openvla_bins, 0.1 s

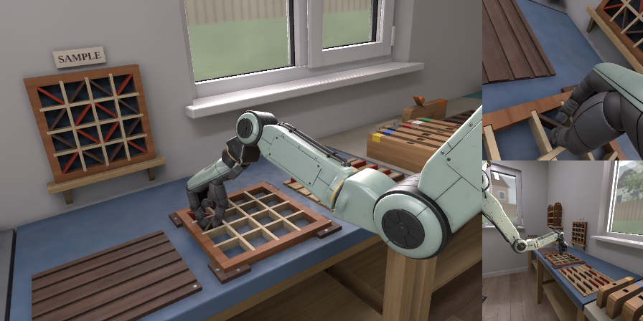R -74 144 822, 6 93 37, -92 -9 38, 1, tips 19 41 148, 21 70 150, 8 54 76, -13 51 68. Base. Camera 449, -9 -93 -37

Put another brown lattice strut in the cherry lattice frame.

128 125 127 128 128 128 14 128 128 128 128 128 128 128 128 128 128 128 128 128 128 128
